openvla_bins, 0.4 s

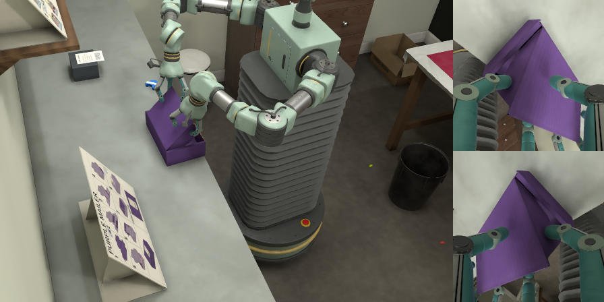R -213 -206 1938, -7 89 46, 78 -24 57, 60, tips 0 -40 145, 34 14 145, -32 19 145. L -145 -98 1837, -30 51 81, -94 -1 -34, 60, tips 0 41 146, 33 -16 145, -31 -19 145. Base. Camera 2269, 6 -69 -72

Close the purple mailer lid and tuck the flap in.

135 140 145 118 101 160 69 128 131 127 124 126 127 133 125 127 135 140 145 104 98 148 85 128 127 128 136 124 130 124 126 130 128 128 128
